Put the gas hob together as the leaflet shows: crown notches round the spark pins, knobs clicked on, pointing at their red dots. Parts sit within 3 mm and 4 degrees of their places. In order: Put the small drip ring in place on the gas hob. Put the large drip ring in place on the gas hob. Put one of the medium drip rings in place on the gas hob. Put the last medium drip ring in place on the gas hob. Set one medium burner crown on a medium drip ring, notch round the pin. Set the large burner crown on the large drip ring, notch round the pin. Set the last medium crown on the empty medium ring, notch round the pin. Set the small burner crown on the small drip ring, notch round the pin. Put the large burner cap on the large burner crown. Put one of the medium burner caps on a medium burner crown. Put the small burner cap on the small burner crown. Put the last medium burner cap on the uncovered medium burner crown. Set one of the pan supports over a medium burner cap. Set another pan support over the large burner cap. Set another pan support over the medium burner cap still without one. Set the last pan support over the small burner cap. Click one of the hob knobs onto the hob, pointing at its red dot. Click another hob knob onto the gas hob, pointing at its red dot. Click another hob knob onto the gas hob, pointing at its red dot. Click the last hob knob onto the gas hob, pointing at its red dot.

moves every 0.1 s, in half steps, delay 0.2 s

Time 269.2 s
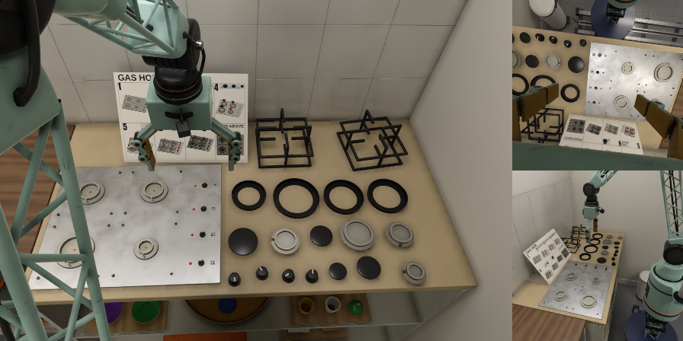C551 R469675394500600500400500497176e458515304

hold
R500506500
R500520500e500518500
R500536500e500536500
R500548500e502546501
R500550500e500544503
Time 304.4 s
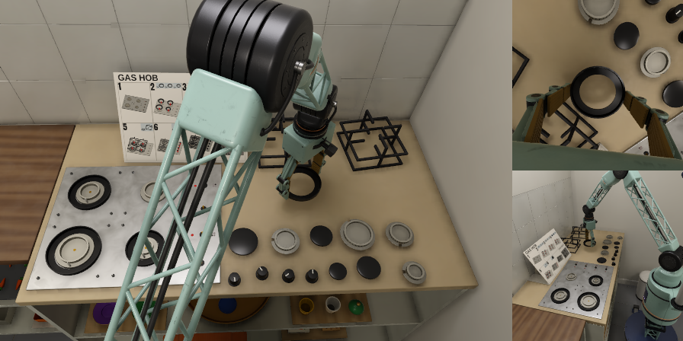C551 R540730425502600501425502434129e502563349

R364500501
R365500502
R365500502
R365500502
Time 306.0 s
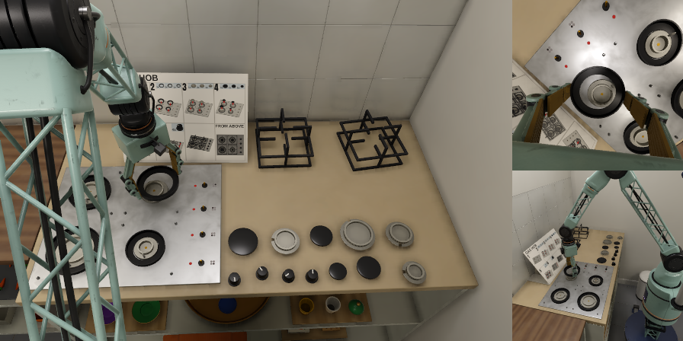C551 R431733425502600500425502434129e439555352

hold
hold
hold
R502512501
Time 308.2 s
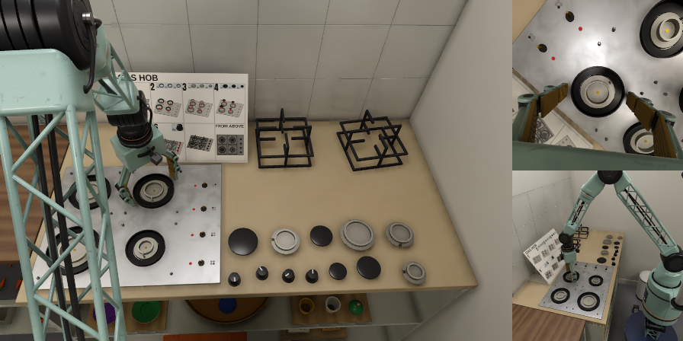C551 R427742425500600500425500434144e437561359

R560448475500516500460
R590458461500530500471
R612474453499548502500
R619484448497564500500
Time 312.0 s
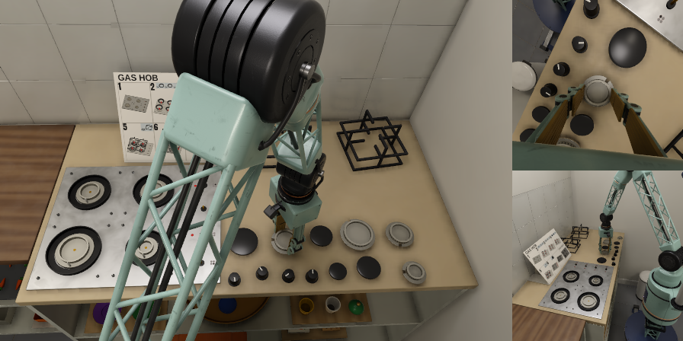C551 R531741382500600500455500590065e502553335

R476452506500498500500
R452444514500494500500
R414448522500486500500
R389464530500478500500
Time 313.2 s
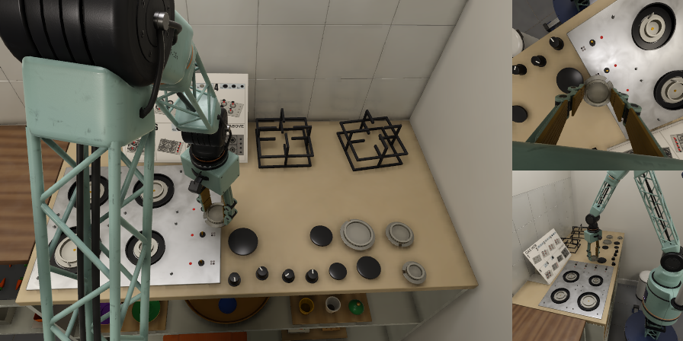C551 R478727396503600500415502552065e467543333

R370500537501450506500
R370500537501450506500
R370502537501448506500
R371502536501448506500
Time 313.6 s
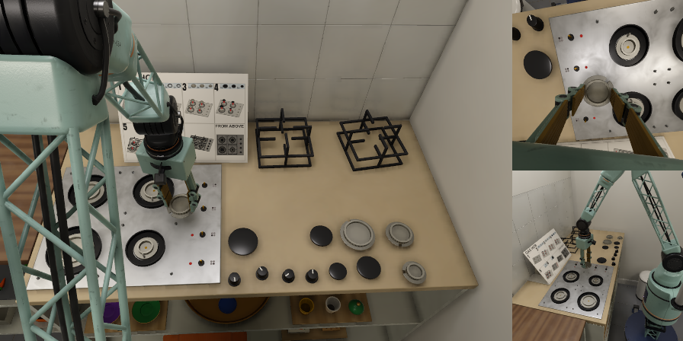C551 R450726403503600500402503518065e451544337

R368502536501450506500
R368502536501450506500
R368502536501450506500
R370502537501452506500
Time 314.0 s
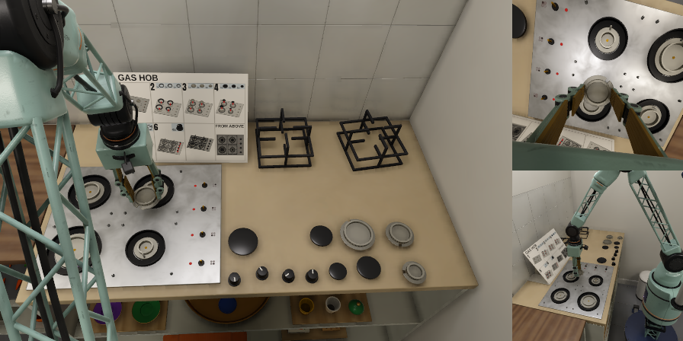C551 R423727411502600500402502481065e436547341

R370500537501458506500
R370502537501468506500
R382508532502478504500
R402518527502488504500
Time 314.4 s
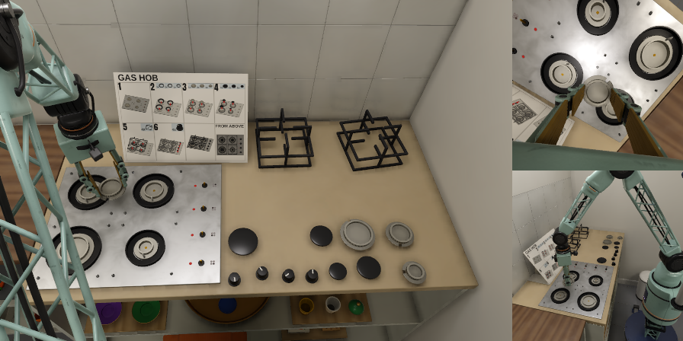C551 R396727418502600499413501450065e421553344

R436526520
R468526510
R491516505
R499506502502500504500
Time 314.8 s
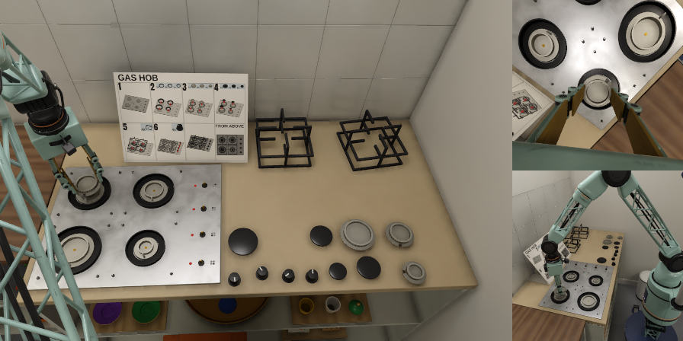C551 R378730422502600499417501444065e409559349

hold
hold
R502508501
R500516500
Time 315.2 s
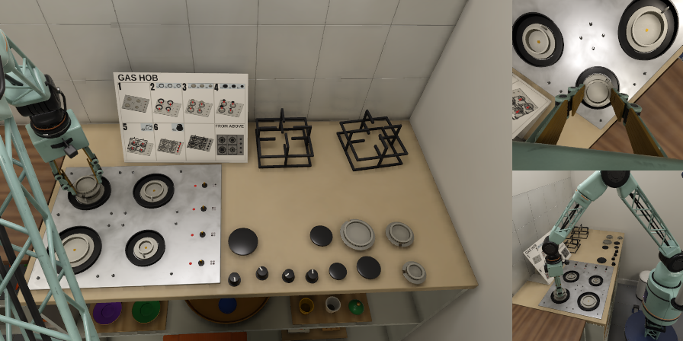C551 R378732423500600500417500444065e409560350

R500522500
R500520500
R500516500
R500512500
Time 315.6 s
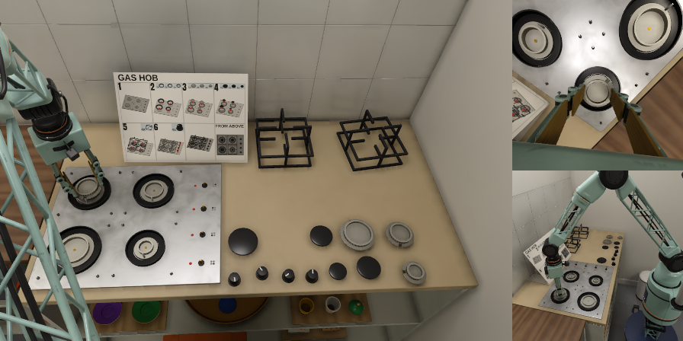C551 R378735423500600500417500444065e408562351

R500508500
hold
hold
R500502500500500500513
hold
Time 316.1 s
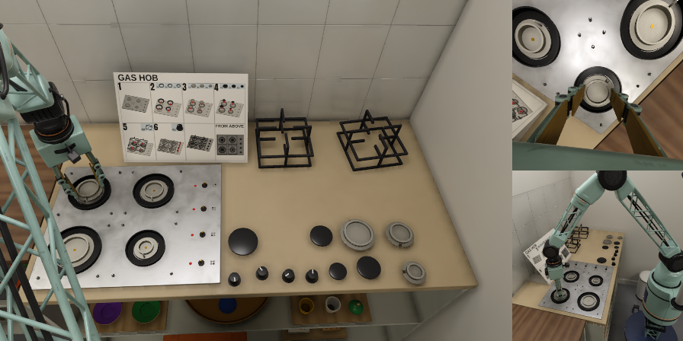C551 R378737423500600500417500444065e408563353

hold
R500500500
hold
R500496500
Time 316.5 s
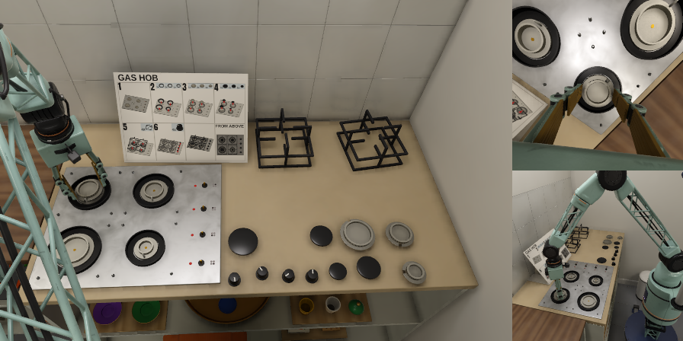C551 R378737423500600500417500444079e408563353

R500488500
R500478500500500500528
R510472498
R525472495
R557478491500504500500
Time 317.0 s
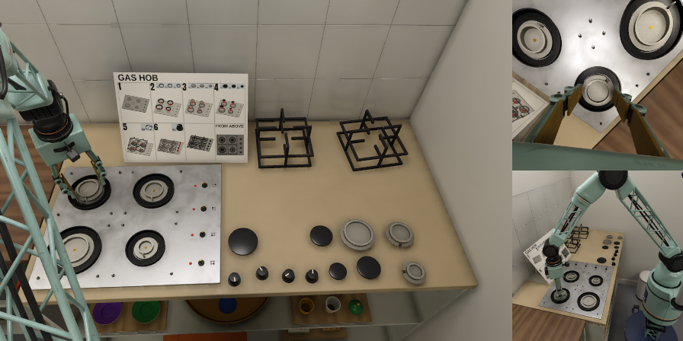C551 R378735423500600500417500444079e408562351

R587484487500508500500
R613490483500518500500
R627492479500528500500
R633498478498540499500
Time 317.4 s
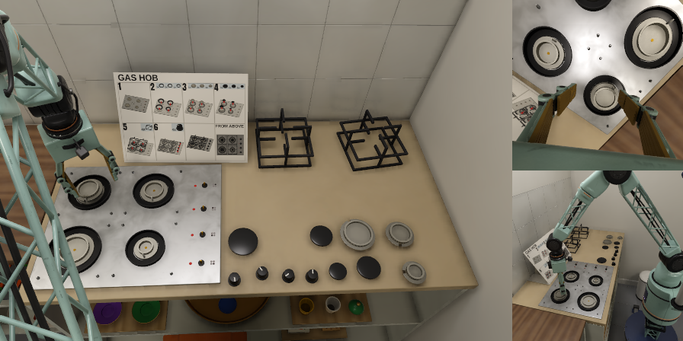C551 R389730421500600500416500446106e416557348

R633498478497548497500
R631500477498556496500
R631500477498560496500
R633500478498564496500
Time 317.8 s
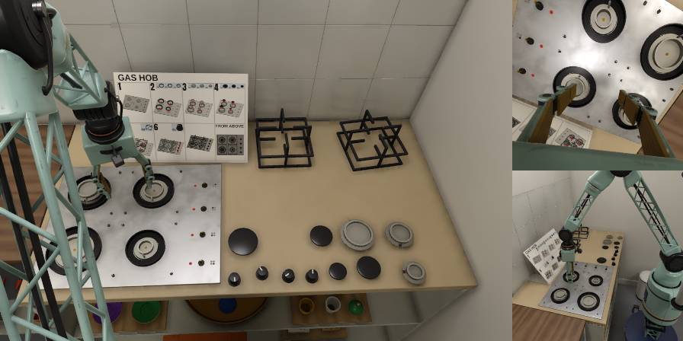C551 R416729417498600501404499471106e432551346

R634502480498564496500
R634498477498564496500
R633498478498564496500
R633500478498562496500
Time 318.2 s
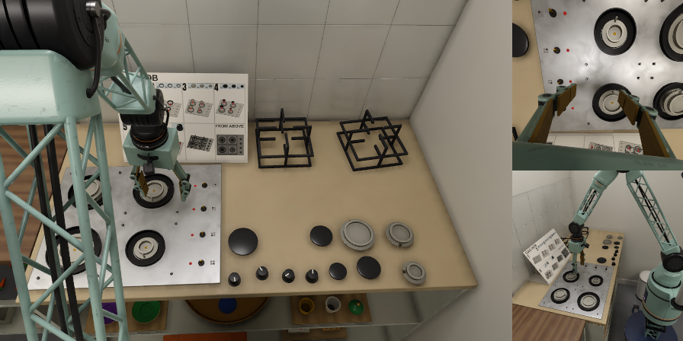C551 R444729412498600500401498516106e448549343

R634502477498562496500
R634500477497564495500
R633502478497564495500
R633502478498564493500
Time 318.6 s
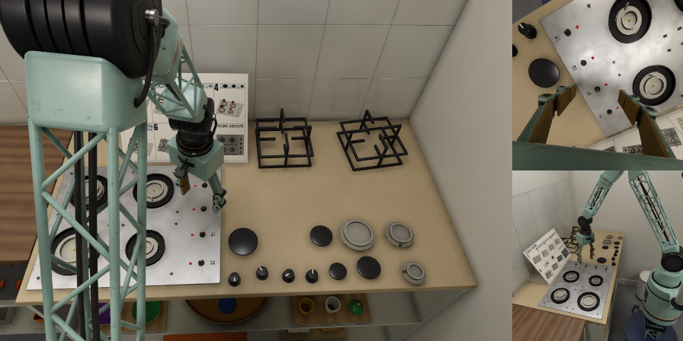C551 R472729407497600501419497558106e464547341

R634502480499564494500
R634500480499564494500
R636500478498564496500
R633500478498562496500
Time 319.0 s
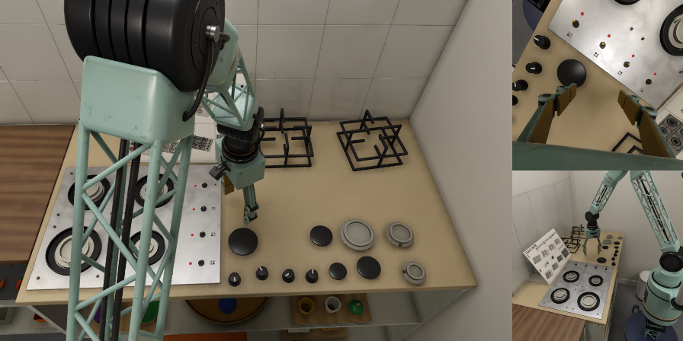C551 R499729403498600501454498589106e480548338

R636502478497562495500
R634500480498564493500
R633502478498562496500
R634500477498558496500
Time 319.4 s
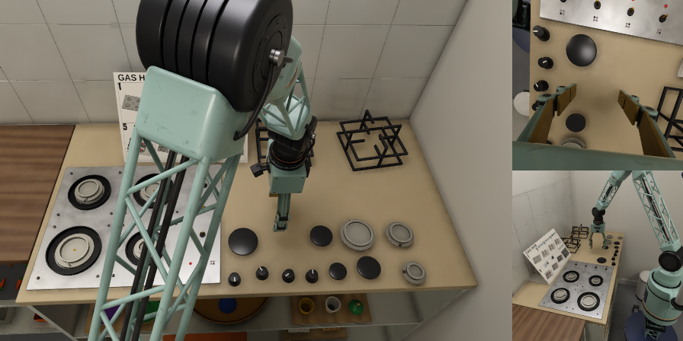C551 R528729398498600501498499600106e496551335

R636502478499552494500
R634504480499542494500
R632508480499532494500
R621512484499520494500
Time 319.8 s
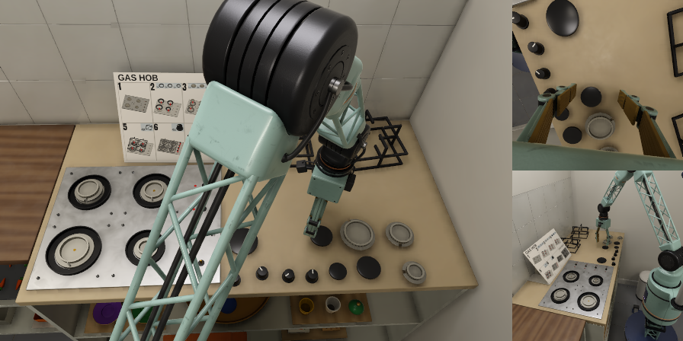C551 R555729394498600500540500592106e511555332

R604518485499512494500
R571520489
R539522494
R514512499
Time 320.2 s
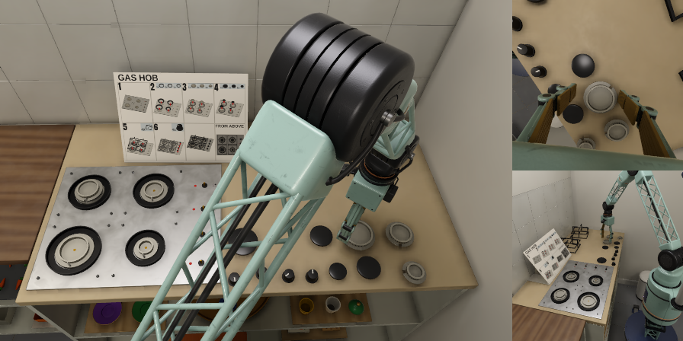C551 R580731390498600501555501584106e526561330

R504506501
hold
hold
R501514498
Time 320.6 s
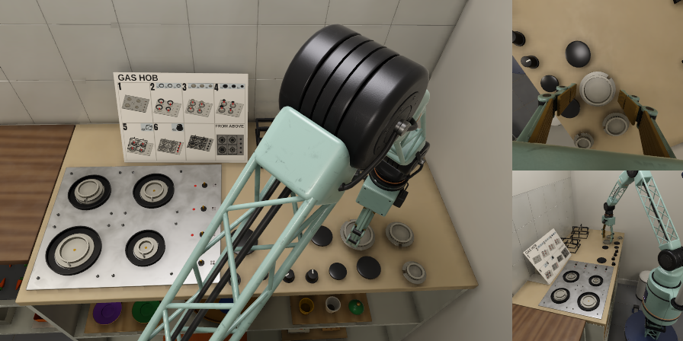C551 R586734389499600501555500583106e529564331

R503526497
R503534497
R501530498500500500474
R500520500
